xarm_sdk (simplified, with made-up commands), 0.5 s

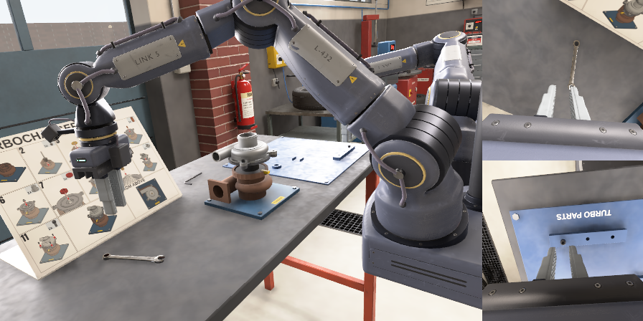R 401 -372 48, 0 0 -100, -1 100 0, 20. L 509 479 139, 0 0 -100, 43 -90 1, 22. Base. Camera -55 775 394, 61 -73 -32, -78 -61 -10
right.set_servo_cartesian([401.0, -372.2, 48.2, 180.0, -0.1, -179.7])
right.set_gripper_position(157)
left.set_servo_cartesian([509.0, 479.1, 138.8, 179.7, 0.0, 25.7])
left.set_gripper_position(169)
base.move(0.0, 0.0, 0.0)

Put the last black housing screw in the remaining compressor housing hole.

right.set_servo_cartesian([399.1, -370.8, 27.9, 180.0, -0.1, -179.7])
left.set_servo_cartesian([509.0, 478.9, 139.0, 179.7, 0.0, 25.7])
base.move(0.0, -0.1, 0.0)
